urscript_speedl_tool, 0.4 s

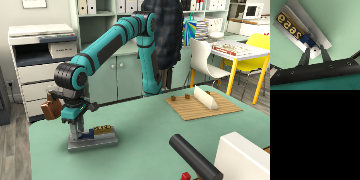R -205 486 650, 0 100 1, -23 1 -97, 35. Camera 1353, 1 43 90, 100 -1 0

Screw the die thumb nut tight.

speedl(in_tool([0.001, 0.001, -0.001, -0.02, 0.00, -2.03]), a=5)
rq_move(173)
